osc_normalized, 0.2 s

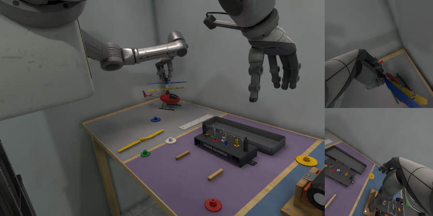R 482 -214 273, 0 0 -100, 100 0 0, 104, tips 9 -10 133, 25 112 135, 7 113 135, -11 113 131. L 680 503 177, 0 0 -100, 26 -96 0, 16, tips 16 -33 134, 26 -64 135, 7 -66 135, -11 -47 60. Base. Camera 37 -474 424, 49 80 -34, 83 -55 -12

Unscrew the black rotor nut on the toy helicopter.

[0.003, -0.003, -0.002, 0.000, 0.000, 0.000, -1.00, 0.000, 0.000, 0.000, 0.000, 0.000, 0.000, 0.000, 0.000, 0.000, 0.000, 0.000, 0.000, 0.003, 0.000, -0.001, 0.000, 0.002, -0.428, 0.50, -0.007, 0.024, 0.000, -0.003, -0.041, 0.001, -0.002, -0.022, 0.000, 0.000, 0.005, 0.023, 0.000, 0.000, 0.000]
